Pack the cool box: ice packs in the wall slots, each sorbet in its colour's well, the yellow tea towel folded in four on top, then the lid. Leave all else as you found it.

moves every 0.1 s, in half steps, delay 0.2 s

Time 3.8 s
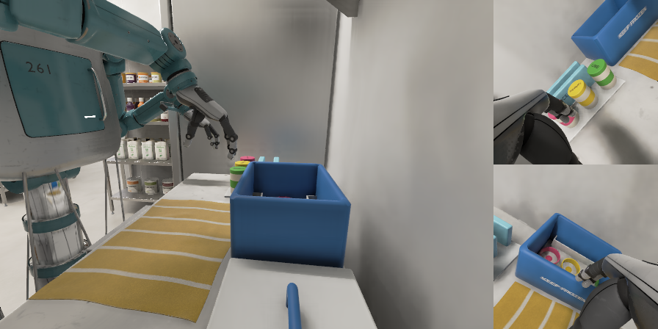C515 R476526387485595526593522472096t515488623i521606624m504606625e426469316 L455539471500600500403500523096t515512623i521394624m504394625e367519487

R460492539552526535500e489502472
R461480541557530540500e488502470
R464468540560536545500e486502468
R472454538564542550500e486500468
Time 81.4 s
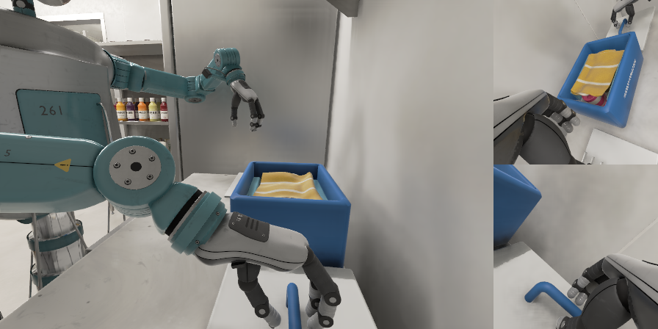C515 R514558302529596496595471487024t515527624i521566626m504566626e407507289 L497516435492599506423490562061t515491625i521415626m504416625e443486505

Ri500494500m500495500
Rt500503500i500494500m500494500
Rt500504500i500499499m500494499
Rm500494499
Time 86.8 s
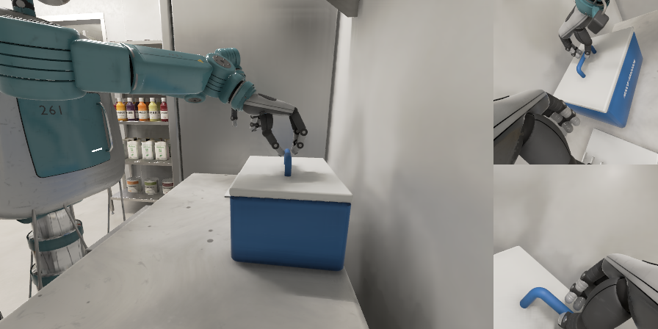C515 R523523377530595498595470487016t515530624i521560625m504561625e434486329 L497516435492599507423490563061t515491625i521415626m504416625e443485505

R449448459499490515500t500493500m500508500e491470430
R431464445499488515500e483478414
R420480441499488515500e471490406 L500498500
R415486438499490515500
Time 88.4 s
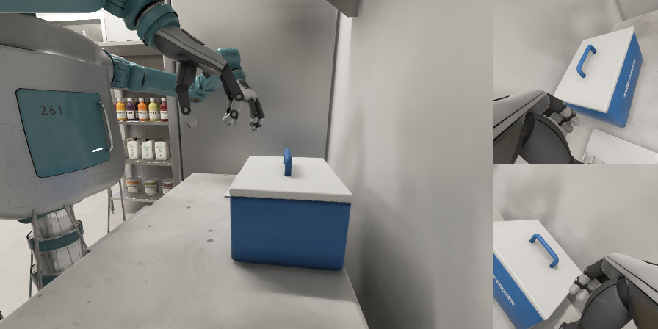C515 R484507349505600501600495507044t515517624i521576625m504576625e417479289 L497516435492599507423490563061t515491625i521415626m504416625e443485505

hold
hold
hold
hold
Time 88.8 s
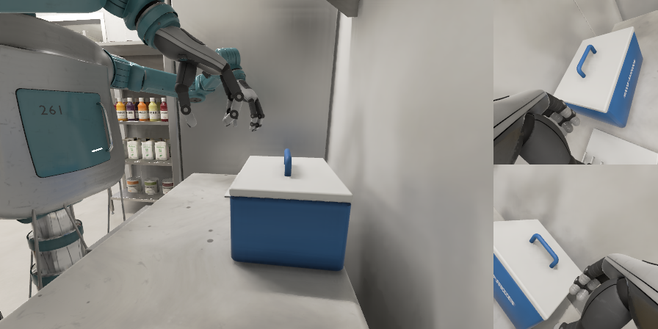C515 R485507349505600501600495507044t515517624i521576625m504576625e417479289 L497516435492599507423490563061t515491625i521415626m504416625e443485505

hold
hold
hold
hold
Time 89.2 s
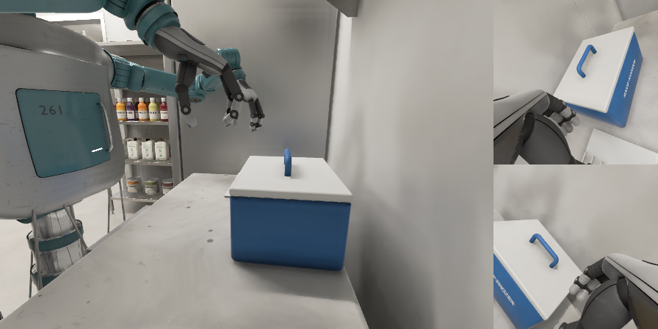C515 R485507350505600501600495507044t515517624i521576625m504576625e417479289 L497516435492599507423490563061t515491625i521415626m504416625e443485505

done
